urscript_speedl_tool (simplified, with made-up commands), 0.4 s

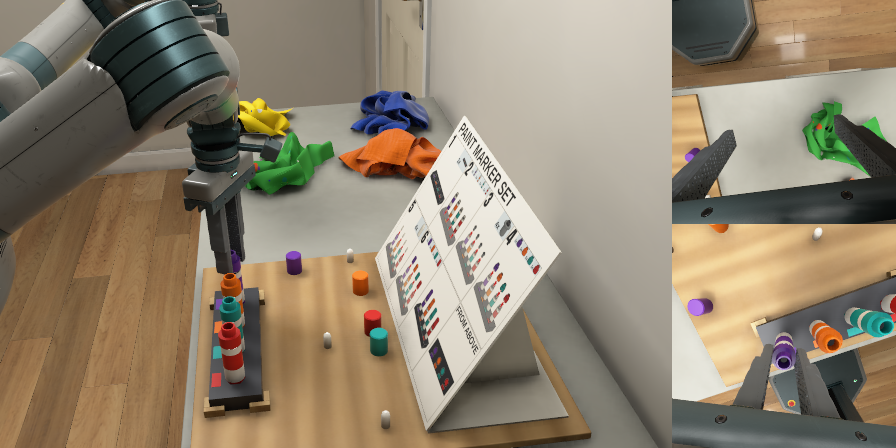R -188 626 975, 0 100 1, -38 0 -93, 29. L -255 502 1347, 0 100 0, -16 0 99, 128. Camera 746, -2 50 86, 100 4 0

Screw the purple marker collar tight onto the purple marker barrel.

right: speedl(in_tool([-0.002, -0.002, 0.006, 0.01, 0.00, 1.12]), a=5)
right: rq_move(178)
left: speedl(in_tool([0.000, 0.000, 0.000, 0.00, 0.00, 0.00]), a=5)
left: rq_move(0)
